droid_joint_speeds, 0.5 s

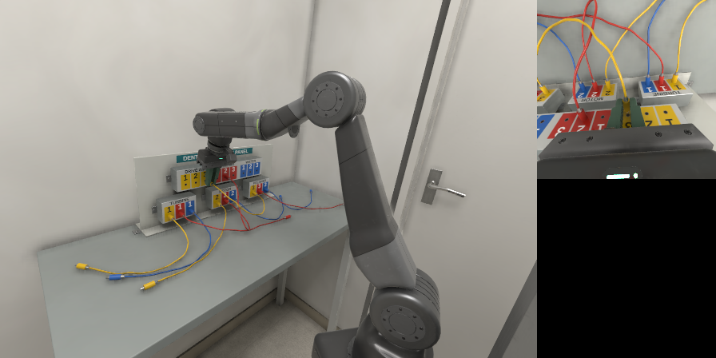R joints -45 36 60 -4 67 13, 566 387 1010, 26 16 -95, -53 85 0, 11. Torso joints 345. Base. Camera -253 387 1298, 92 -23 -31, -22 -97 8

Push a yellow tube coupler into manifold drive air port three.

[0.01, 0.05, -0.08, 0.00, 0.03, -0.01, 1.00, 0.000, 0.000, 0.000, 0.000]
